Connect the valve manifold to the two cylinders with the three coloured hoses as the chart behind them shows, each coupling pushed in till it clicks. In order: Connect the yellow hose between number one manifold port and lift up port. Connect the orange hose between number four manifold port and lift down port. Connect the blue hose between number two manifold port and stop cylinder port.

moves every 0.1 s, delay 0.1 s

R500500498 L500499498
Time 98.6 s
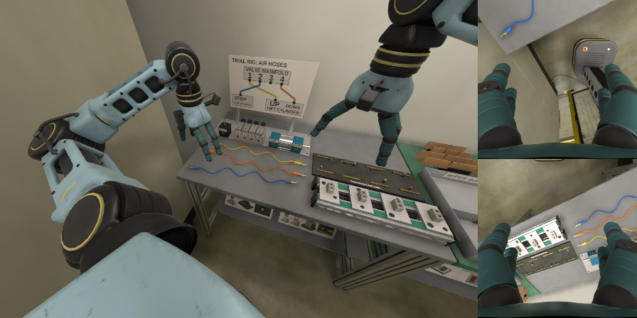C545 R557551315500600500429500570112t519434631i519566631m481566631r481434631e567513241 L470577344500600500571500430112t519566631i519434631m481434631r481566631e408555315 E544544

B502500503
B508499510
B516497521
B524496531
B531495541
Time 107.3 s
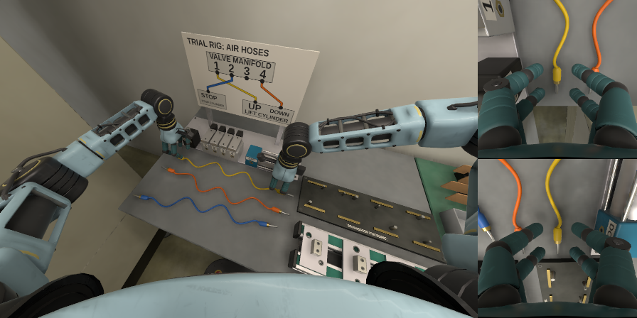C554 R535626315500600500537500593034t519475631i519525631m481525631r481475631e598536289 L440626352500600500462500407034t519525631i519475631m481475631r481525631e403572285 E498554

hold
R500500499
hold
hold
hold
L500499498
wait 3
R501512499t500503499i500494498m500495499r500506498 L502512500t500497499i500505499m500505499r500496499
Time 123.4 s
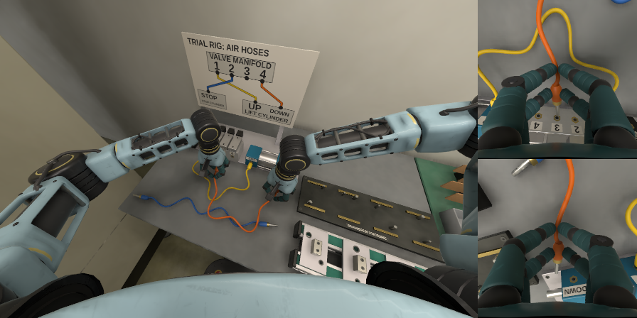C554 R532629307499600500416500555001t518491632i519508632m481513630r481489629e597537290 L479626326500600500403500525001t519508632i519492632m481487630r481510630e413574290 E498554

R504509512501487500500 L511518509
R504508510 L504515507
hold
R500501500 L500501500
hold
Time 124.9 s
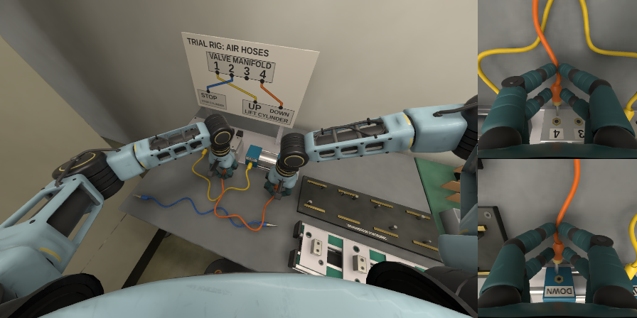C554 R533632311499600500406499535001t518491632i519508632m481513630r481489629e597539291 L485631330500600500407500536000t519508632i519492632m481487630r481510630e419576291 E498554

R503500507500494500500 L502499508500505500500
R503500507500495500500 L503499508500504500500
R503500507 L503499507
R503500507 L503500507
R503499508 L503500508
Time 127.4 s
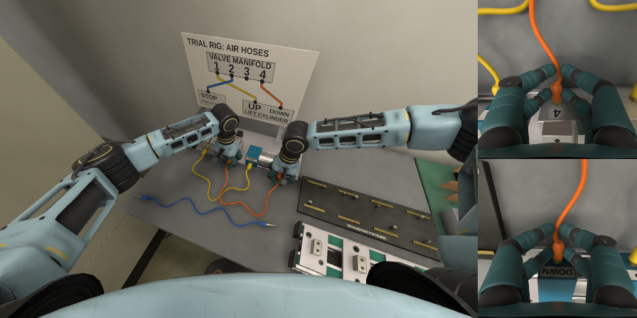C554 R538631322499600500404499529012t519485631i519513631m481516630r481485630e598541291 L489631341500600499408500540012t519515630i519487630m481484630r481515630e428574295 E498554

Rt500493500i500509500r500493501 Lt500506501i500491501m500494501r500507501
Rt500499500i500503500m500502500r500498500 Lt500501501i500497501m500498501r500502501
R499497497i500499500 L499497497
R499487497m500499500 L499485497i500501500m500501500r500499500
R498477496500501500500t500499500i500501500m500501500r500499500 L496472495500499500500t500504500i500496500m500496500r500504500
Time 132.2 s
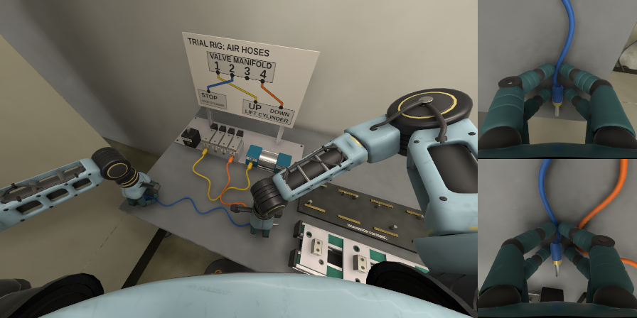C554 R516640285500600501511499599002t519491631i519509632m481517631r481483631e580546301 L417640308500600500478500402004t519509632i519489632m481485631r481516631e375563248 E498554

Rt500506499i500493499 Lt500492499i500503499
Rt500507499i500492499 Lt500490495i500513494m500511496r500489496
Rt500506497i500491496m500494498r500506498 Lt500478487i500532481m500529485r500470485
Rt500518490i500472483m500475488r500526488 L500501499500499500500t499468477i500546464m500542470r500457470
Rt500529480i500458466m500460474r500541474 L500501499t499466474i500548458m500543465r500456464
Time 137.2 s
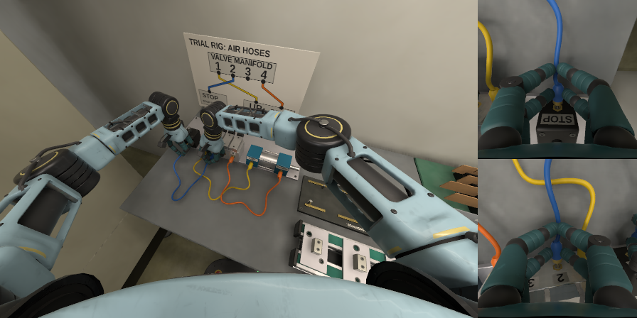C554 R471631347481598499409483539000t519496631i519506632m481511629r481487630e540560302 L441631359500600499406500534000t520507632i519490632m481490630r481513631e411571291 E498554

R509501520 L509500518
R510501522 L509500518
R508501517 L507500515
hold
hold
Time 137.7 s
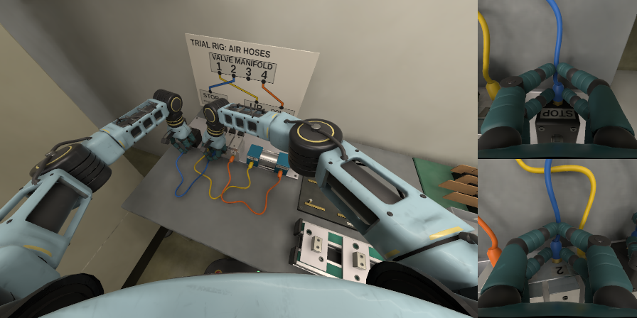C554 R473631352481598498409483539000t519496631i519506632m481510629r481486630e538561303 L442632363499600498406500534000t520506632i519490632m481490630r481513631e416570295 E498554

hold
R504500505 L503499505
R501500499t499530477i500456459m500462469r500542467e509491504 L501499497t499467476i500546460m500540467r500457466
R501500498t499521485i500466473m500470480r500534478 L501499496t499476484i500537473m500532478r500465477
R502500498t499501496i500491492m500491495r500513494 Lt499496495i500513492m500510495r500487494
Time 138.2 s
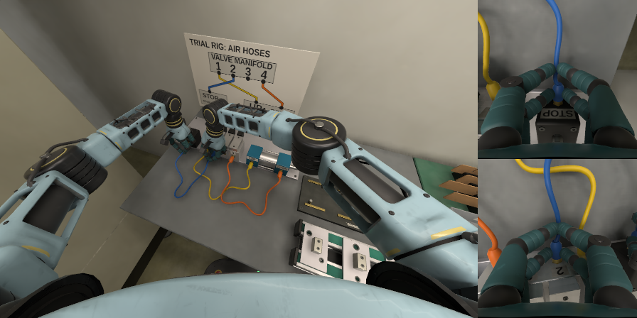C554 R472631349480598499410482539000t519496630i519506632m481510629r481487630e540559301 L441631360499600499406499534001t520507632i519490632m481490630r481513631e411571291 E498554

Rt499486501i500511499m500508502r500496501 Lt499512499i500493499m500492501r500505500
Rt500483502i500515500m500510502r500493501 L502499499t499514500i500490499m500489501r500507500
Rt500486502m500510502r500492501 Lt499514500i500488499m500488501r500507500
Rt500493501i500509501 Lt500507501i500492500m500493501r500505500
Rt500499500m500503500r500498500 Lt500501500i500497500m500498500r500502500
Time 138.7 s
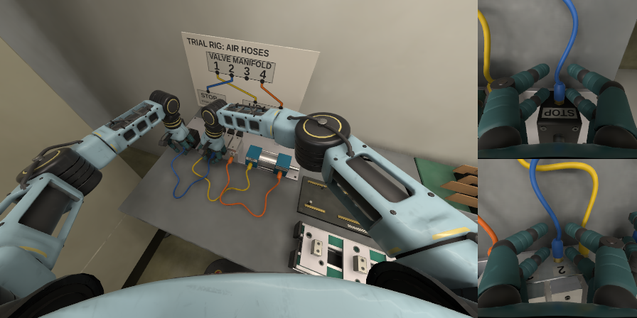C554 R471631348481598499410482539024t519480631i519519631m481520631r481480631e539558300 L441631359500600499406500534026t519522631i519480631m481479631r481521631e409571289 E498554

R501496497 L500496497m500501500r500499500
R503487497m500499500 L500486497
R505476496 L500474496500499500500t500499500
R506467489501499499500 L494467488502497500500
R506463478502497499500 L487466478505494500500
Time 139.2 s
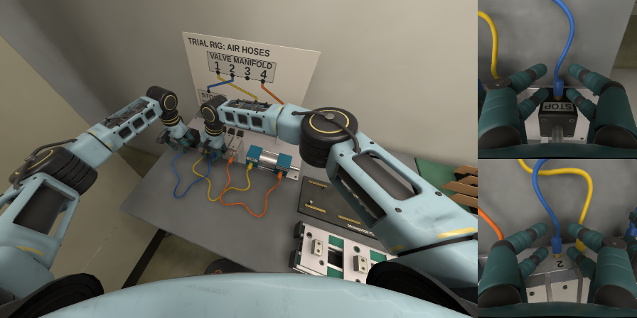C554 R472626347481598500410482539024t519480631i519520631m481521631r481479631e542556301 L441626358500600499406500534025t519520631i519479631m481480631r481520631e408569289 E498554

R504465462504495498500 L476472463509491501500e452491466
R502469448506493497500 L468478452511488501500
R501473440507491496500e516468501 L463483444513486501500
R500474438507491495500 L463484443513485501500
R501475441506491495500 L465485445512486501500
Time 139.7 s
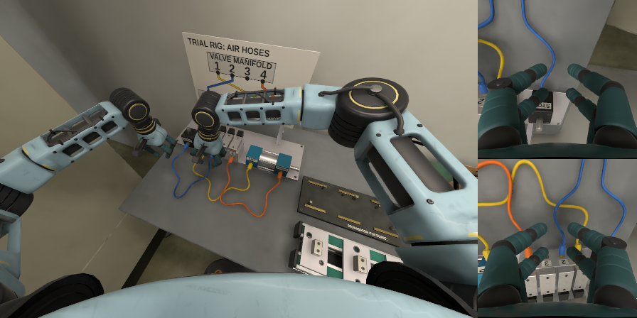C554 R473611326485599508405483527024t519480631i519520631m481520631r481479631e554540303 L426614338497598518401494515025t519520631i519479631m481480631r481520631e383564267 E498554

R501478445505492496500 L468487450511487501500
R502483458504494497500 L475490460508490500500
R501488470503496498500 L483493472506493500500
R501494484 L491496485
R501497493500499499500 L497498494
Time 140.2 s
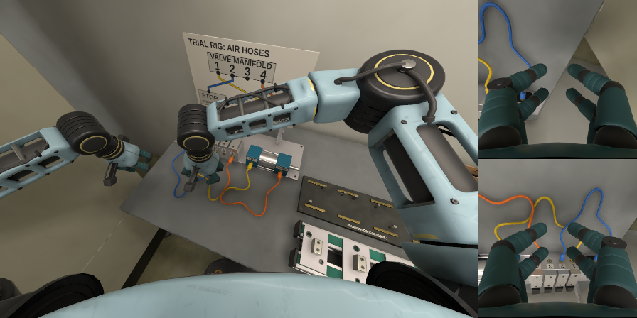C554 R473604310488598514403486518024t519480631i519520631m481520631r481479631e554533303 L416610323493595530400492500025t519520631i519479631m481480631r481520631e373555246 E498554

hold
hold
hold
hold
hold
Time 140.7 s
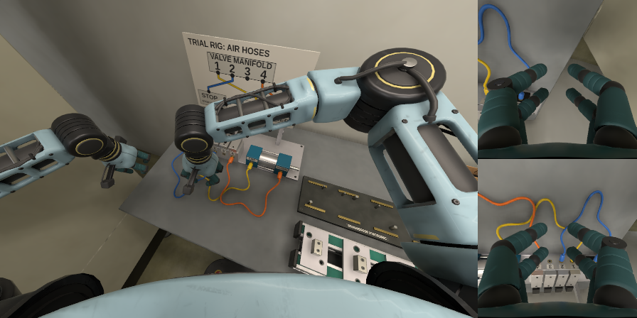C554 R473604309489598513403487518024t519480631i519520631m481520631r481479631e554533302 L416610323493595530400493500025t519520631i519479631m481480631r481520631e373554245 E498554

hold
R501499498
hold
hold
hold
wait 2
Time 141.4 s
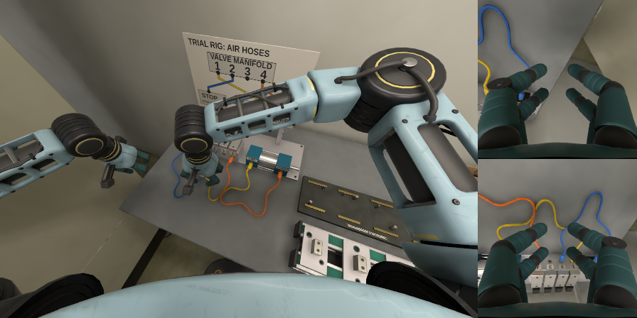C554 R473604309489598513403487518024t519480631i519520631m481520631r481479631e554533302 L416610323493595530400493500025t519520631i519479631m481480631r481520631e373554245 E498554

hold
hold
hold
hold
hold
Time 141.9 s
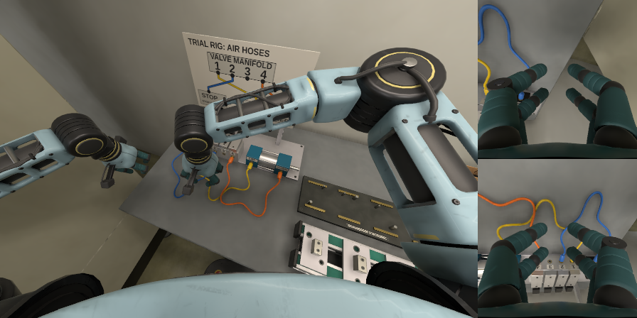C554 R473604309489598513403487518024t519480631i519520631m481520631r481479631e554533302 L416610323493595530400493500025t519520631i519479631m481480631r481520631e373554245 E498554

done
